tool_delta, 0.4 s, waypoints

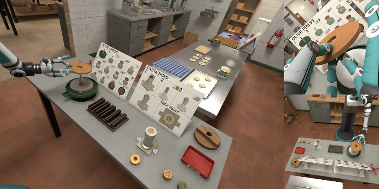R -379 518 819, 89 7 44, -7 100 -3, 8, tips 0 -11 147, 89 -29 145, 7 10 146, -7 10 146, -89 -29 145. Base. Camera 739, 9 63 77, 99 -14 0

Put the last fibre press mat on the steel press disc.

R501546504500500499492t500520487m495484490r505485491l500500500 B500500500
